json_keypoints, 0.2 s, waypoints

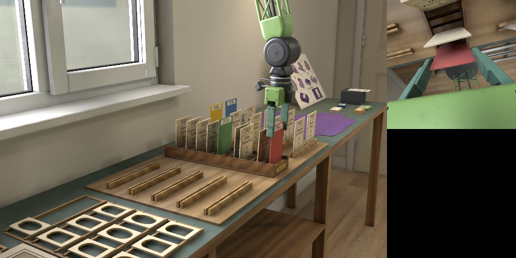R 539 -125 146, 4 -1 -100, -24 -97 0, 89. Camera 326 1229 489, 33 -91 -24, -94 -34 -2
{"arm": {"points": [534.2, -124.1, 266.3, 551.8, -72.2, 146.4, 525.3, -178.3, 146.4]}}

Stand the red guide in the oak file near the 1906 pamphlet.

{"arm": {"points": [534.2, -124.1, 266.5, 553.5, -65.6, 146.6, 523.7, -184.8, 146.6]}}
